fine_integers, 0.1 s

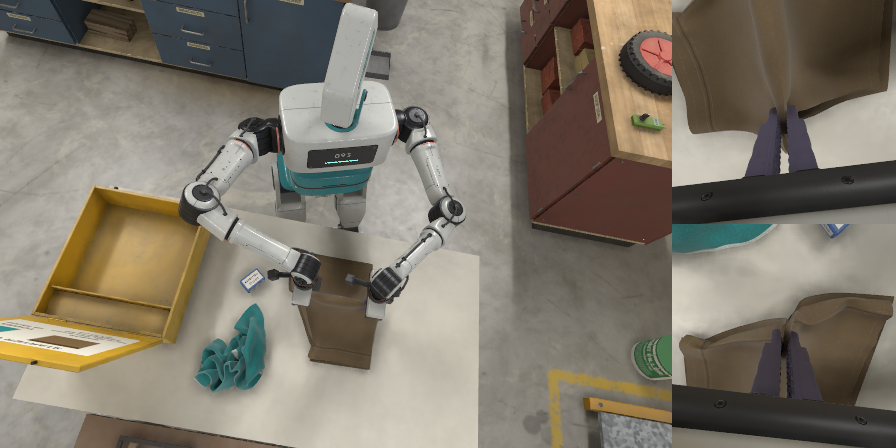R 477 -154 105, -1 1 -100, -95 32 1, 7. L 542 35 106, 0 0 -100, -95 32 0, 8. Base. Camera 786 -243 1330, -39 17 -90, 17 98 11
47657,-15426,10485,18269,-25548,-126,720,54195,3535,10647,18325,-25486,33,839,0,0,0

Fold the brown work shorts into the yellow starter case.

47616,-15512,11885,18253,-25518,-90,533,54147,3668,12047,18434,-25409,27,529,-1,3,2
